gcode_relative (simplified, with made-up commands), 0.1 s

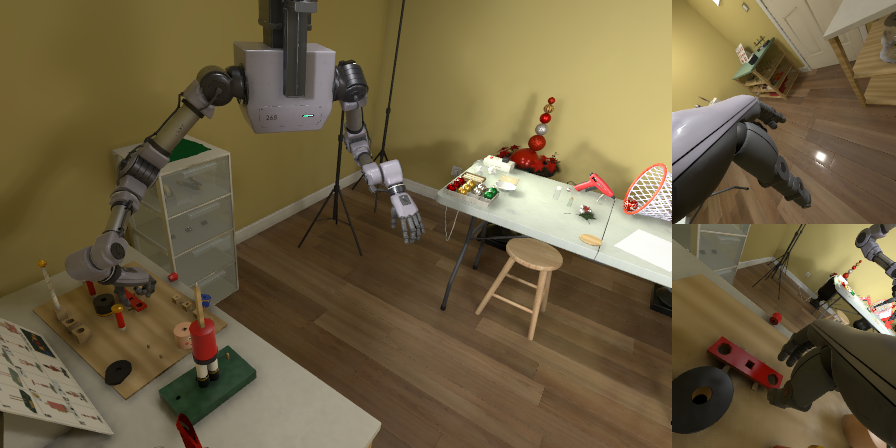R 262 -527 56, -1 2 -100, -52 85 2, 42, tips 15 18 124, 23 75 125, 5 75 125, -11 41 66, -27 38 59. L 306 344 152, 10 12 -99, -99 6 -9, 96, tips 15 12 123, 26 -105 124, 5 -106 125, -16 -106 122, -40 -102 103. Base. Camera 1309 -399 898, -77 37 -51, 39 92 7

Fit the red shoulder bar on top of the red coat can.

T1 G91 G1 X-1.9 Y-1.3 Z-7.4 A0.0 B0.0 C0.0 S42.4
